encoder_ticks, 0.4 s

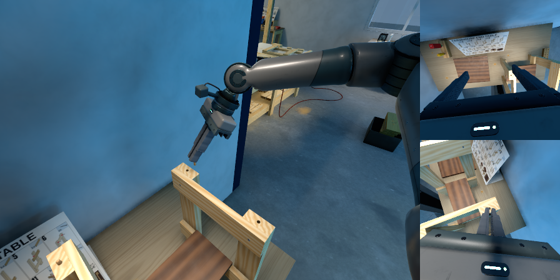R joints 110 44 -112 107 120 -53 141, 585 -120 512, 0 50 -87, 100 1 0, 6. L joints 134 63 -101 107 118 -111 -102, 470 399 724, 0 0 -100, 51 -86 0, 128. Torso joints 905. Base. Head -18 37. Camera 138 -26 923, 75 -24 -61, -31 -95 0
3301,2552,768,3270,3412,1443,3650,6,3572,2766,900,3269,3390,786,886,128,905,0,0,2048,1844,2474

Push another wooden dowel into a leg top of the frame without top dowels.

3284,2520,764,3276,3385,1477,3685,0,3573,2766,900,3269,3390,786,887,128,905,0,0,2048,1846,2475
